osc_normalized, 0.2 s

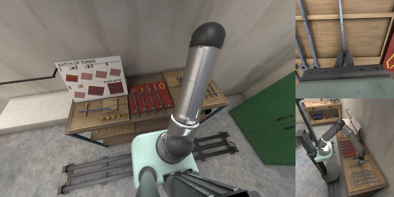R 471 -273 34, 0 0 -100, -6 100 0, 9. Base. Camera 0 137 685, 52 -10 -85, -19 -98 0

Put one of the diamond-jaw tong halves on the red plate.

[-0.001, 0.024, 0.089, 0.000, 0.000, 0.000, 1.00, 0.000, 0.000, 0.000]
